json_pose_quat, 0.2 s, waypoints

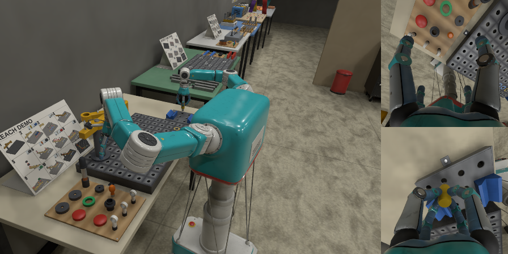R 505 -428 56, -1 1 -100, -50 86 1, 18, tips 0 -15 122, 16 0 122, 0 16 123, -16 0 123. L 332 418 241, 1 0 -100, 100 0 1, 126, tips 0 73 123, 73 0 123, 0 -73 123, -73 0 123. Base. Camera -312 1070 868, 39 -77 -50, -87 -48 7
{"right": {"position": [0.505, -0.428, 0.056], "rotation": [0.003, 0.260, -0.966, -0.004], "gripper": 0.018, "thumb": [0.000, -0.015, 0.122], "index": [0.016, 0.000, 0.122], "middle": [0.000, 0.016, 0.123], "ring": [-0.016, 0.000, 0.123]}, "left": {"position": [0.332, 0.418, 0.241], "rotation": [0.005, 0.709, 0.706, 0.003], "gripper": 0.126, "thumb": [0.000, 0.073, 0.123], "index": [0.073, 0.000, 0.123], "middle": [0.000, -0.073, 0.123], "ring": [-0.073, 0.000, 0.123]}, "base": [0.000, 0.000, 0.000]}

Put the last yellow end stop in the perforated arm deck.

{"right": {"position": [0.498, -0.409, 0.066], "gripper": 0.003, "thumb": [0.000, 0.001, 0.114], "index": [-0.006, 0.000, 0.109], "middle": [-0.001, -0.008, 0.108], "ring": [0.009, 0.000, 0.108]}, "left": {"position": [0.332, 0.419, 0.241]}}
